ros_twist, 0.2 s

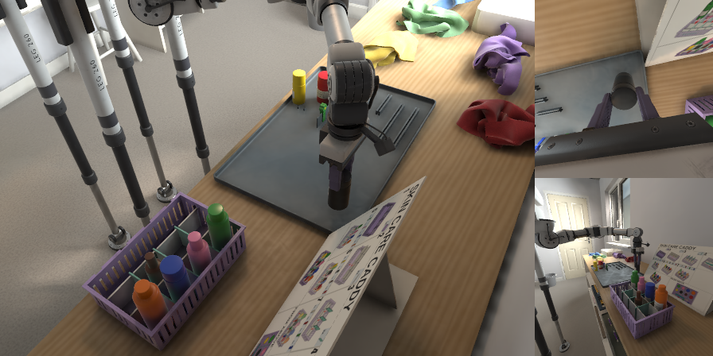R 806 -140 903, 0 0 -100, -1 -100 0, 41. Base. Camera 1036 -719 1554, -40 56 -73, 84 54 -5

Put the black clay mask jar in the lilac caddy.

twist: {linear: {x: -0.093, y: -0.118, z: 0.213}, angular: {x: 0.04, y: 0.00, z: 0.31}}
gripper: {position: 0.031}
cmd_vel: {linear: {x: 0.000, y: 0.000}, angular: {z: 0.00}}
